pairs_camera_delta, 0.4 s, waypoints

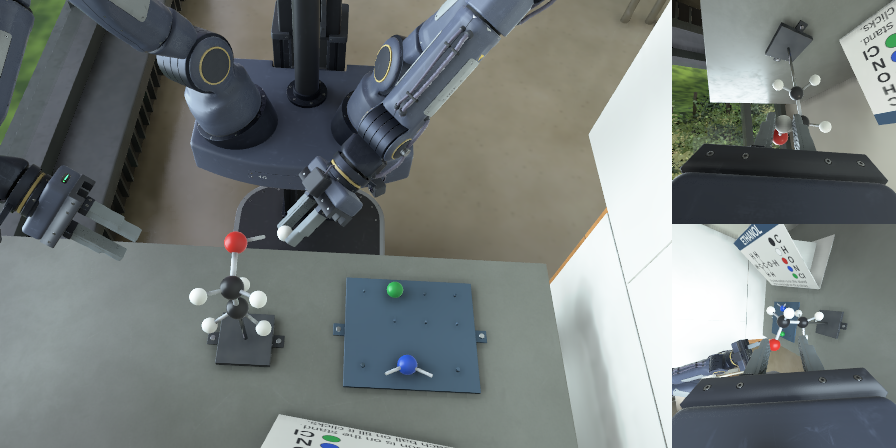R -302 25 818, 78 50 37, -62 56 56, 41. L -75 13 944, -69 69 23, 43 64 -64, 24. Base. Camera 1043, 3 -53 -85

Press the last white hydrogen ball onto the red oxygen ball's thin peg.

R: position x=+0 y=+0 z=+0 | L: position x=-12 y=+0 z=-4 rotation rx=-5.4 ry=-4.4 rz=+4.8 grip=-24 | base forward=+0 left=+0 turn_left=+0.0
